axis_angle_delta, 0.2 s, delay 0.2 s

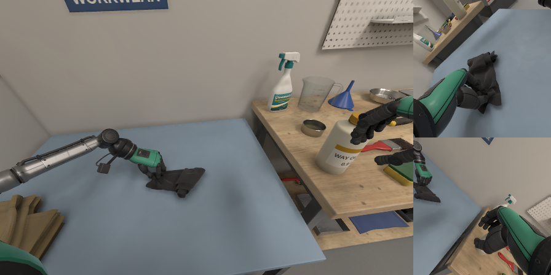R 410 -214 1112, 21 15 -97, 79 55 26, 30, tips 15 24 124, 21 69 125, 4 69 125, -13 70 122, -28 72 109. L 448 312 819, 1 -4 -100, -33 94 -4, 0, tips 16 -38 125, 23 -52 126, 4 -52 125, -13 -47 122, -27 -49 109. Base. Head 14 33. Camera 137 21 1316, 75 20 -63, 24 -97 -3

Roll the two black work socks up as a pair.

right position: 0.0 0.0 0.0; gripper: 3.0; thumb: 0.0 0.0 0.0; index: 0.0 0.0 0.0; middle: 0.0 0.0 0.0; ring: 0.0 0.0 0.0; little: 0.0 0.1 0.0
left position: 0.1 -0.9 1.5; rotation: -0.67 -0.11 -0.73 1.7; thumb: 0.1 -2.1 -0.8; index: -0.2 1.2 -0.5; middle: 0.0 0.5 -0.2; ring: 0.0 0.0 0.0; little: 0.0 -0.1 0.0
